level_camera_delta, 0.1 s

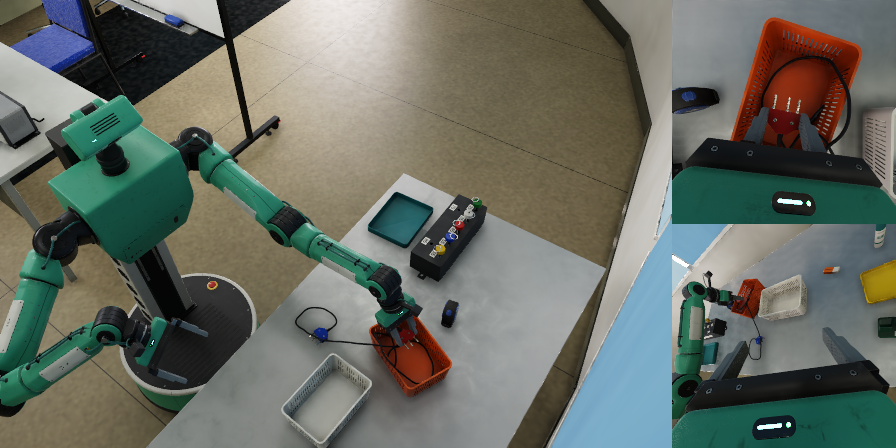R -415 1249 652, 80 59 -9, -41 44 -80, 110. L 128 1438 799, 30 92 -26, -79 9 -61, 44. Camera 1535, -4 76 65, 100 5 0

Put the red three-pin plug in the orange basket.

R500500500500500500500 L495527510502494505490
